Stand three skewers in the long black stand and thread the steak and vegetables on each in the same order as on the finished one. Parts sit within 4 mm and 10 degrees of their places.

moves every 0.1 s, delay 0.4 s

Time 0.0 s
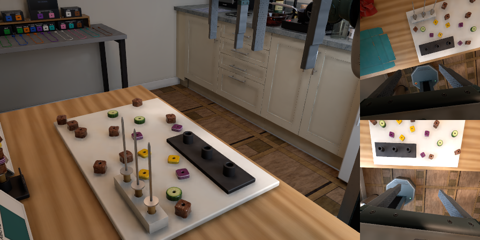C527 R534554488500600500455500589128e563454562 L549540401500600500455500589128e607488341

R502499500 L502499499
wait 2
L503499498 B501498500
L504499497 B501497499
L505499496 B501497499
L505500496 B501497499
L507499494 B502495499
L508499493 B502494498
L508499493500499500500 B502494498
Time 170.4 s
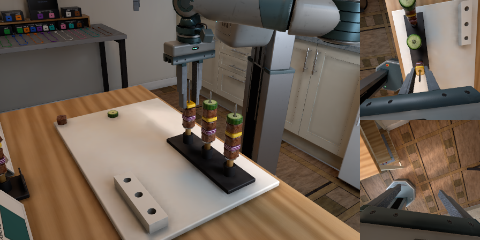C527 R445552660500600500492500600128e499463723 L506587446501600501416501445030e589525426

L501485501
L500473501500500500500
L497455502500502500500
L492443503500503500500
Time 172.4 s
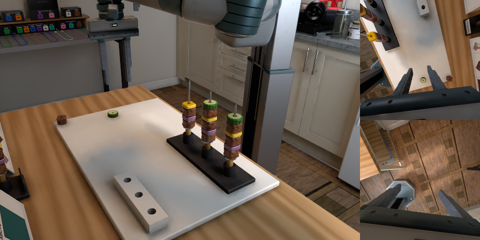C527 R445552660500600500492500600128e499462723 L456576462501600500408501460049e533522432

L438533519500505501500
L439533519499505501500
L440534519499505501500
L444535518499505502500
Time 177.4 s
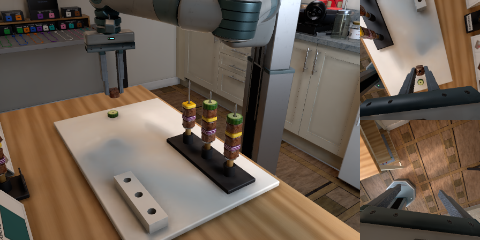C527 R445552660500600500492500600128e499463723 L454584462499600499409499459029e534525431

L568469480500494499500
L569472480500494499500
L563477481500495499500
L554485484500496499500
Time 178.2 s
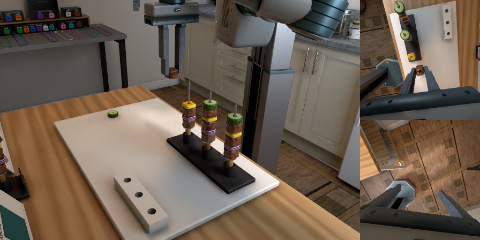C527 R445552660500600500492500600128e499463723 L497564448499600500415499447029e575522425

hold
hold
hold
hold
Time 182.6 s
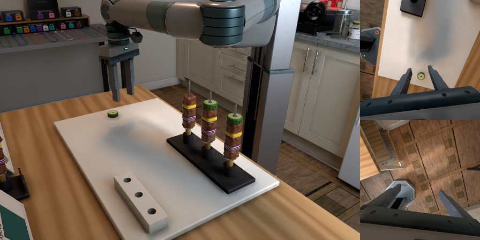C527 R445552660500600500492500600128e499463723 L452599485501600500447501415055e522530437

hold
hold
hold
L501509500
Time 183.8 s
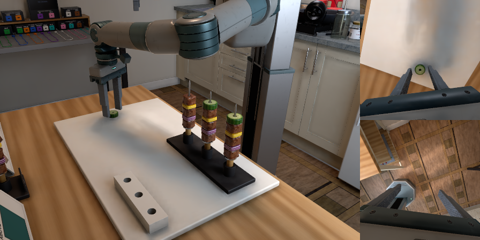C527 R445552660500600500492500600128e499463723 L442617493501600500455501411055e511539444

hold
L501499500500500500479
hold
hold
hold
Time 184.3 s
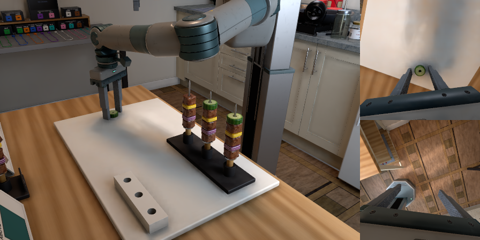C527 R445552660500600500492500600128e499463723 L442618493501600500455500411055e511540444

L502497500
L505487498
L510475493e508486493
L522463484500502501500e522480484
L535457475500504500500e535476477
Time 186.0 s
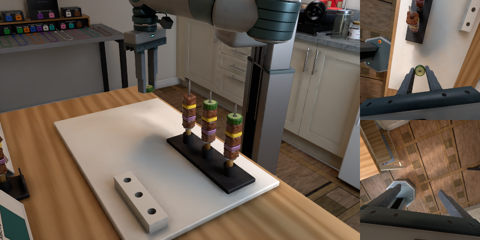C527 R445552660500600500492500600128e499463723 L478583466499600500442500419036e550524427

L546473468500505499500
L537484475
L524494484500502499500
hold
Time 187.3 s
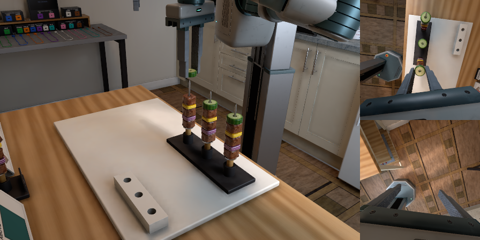C527 R445552660500600500492500600128e498463723 L506564446501600500433501426036e585523426

L501528501
L501526501
L501520501
L501511501
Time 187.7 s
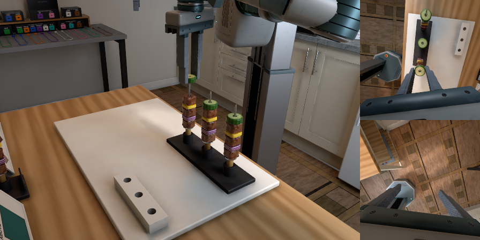C527 R445552660500600500492500600128e498463723 L506569446501600500433501426036e585523426

hold
hold
hold
L501498501500500501539
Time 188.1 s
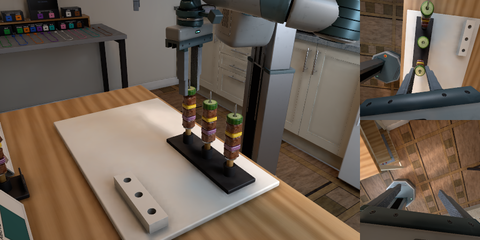C527 R445552660500600500492500600128e498463723 L506577446501600500433501426036e587524426

L501496501
L501485501
L501471501
L502453503
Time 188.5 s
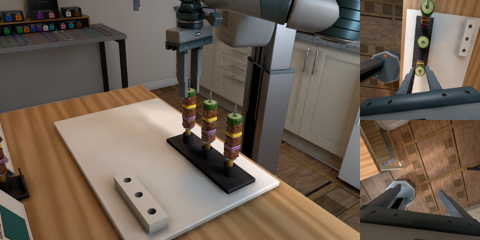C527 R445552660500600500492500600128e498463723 L506578446501600500433501426039e588524426

L505440507
L514436518
L521441528
L522457527
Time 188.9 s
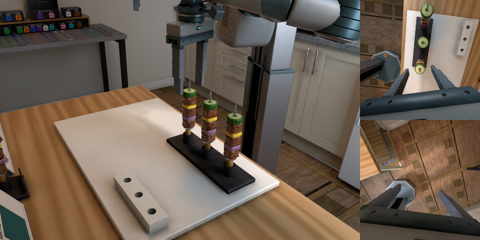C527 R445552660500600500492500600128e498463723 L506573446500600500433500426075e588524426

L517474521
Re499500499 L512486515e497493500
L509490512e499492501
L508491511500500499500e500491501
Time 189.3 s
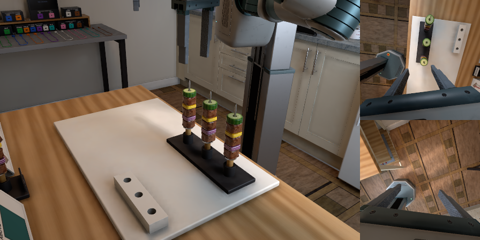C527 R445552660500600500492500600128e498463723 L510554451499600500433500426075e584521426

L507492509e500493502
Le499495501
hold
hold
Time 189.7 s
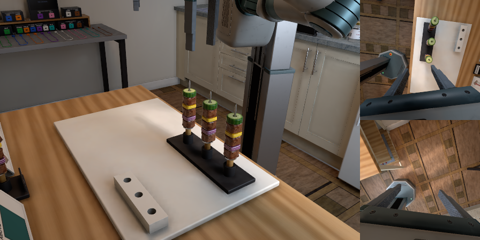C527 R445552660500600500492500600128e498463723 L514549456500600500433500426075e583520426

hold
hold
hold
hold
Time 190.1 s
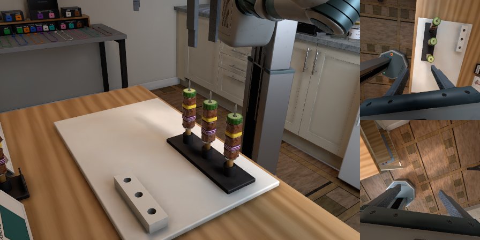C527 R445552660500600500492500600128e498463723 L515547458500600500433500426075e584518426

hold
hold
hold
hold
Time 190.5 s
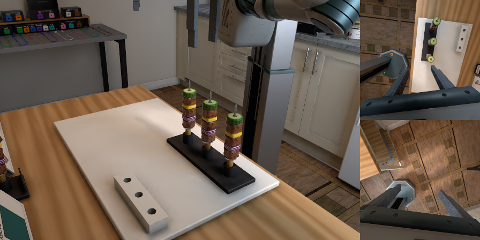C527 R445552660500600500492500600128e498463723 L515547458500600500433500426075e584518426

hold
hold
hold
hold
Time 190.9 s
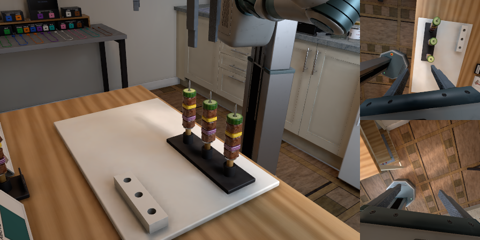C527 R445552660500600500492500600128e498463723 L515547458500600500433500426075e584518426

done
